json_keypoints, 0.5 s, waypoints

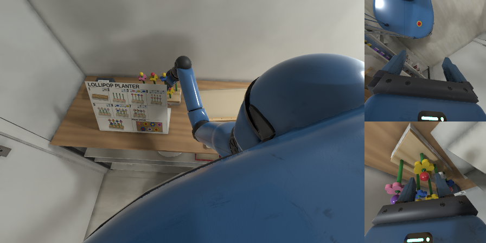R 628 -326 157, 42 15 -89, -29 96 2, 50. L 137 215 44, 0 0 -100, 0 100 0, 94. Base. Camera 85 -38 794, 41 -29 -87, -58 -82 0
{"right": {"points": [577.2, -344.2, 263.9, 638.4, -359.0, 156.0, 617.9, -292.5, 157.7]}, "left": {"points": [137.6, 214.9, 163.7, 137.5, 271.7, 43.7, 137.4, 157.7, 43.8]}, "base": [0.0, 0.0, 0.000]}

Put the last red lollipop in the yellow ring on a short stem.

{"right": {"points": [496.1, -341.1, 389.0, 578.5, -354.0, 295.9, 560.4, -286.7, 296.7]}, "left": {"points": [137.7, 215.1, 163.6, 137.6, 271.9, 43.6, 137.5, 157.9, 43.7]}, "base": [-0.1, -0.1, 0.000]}
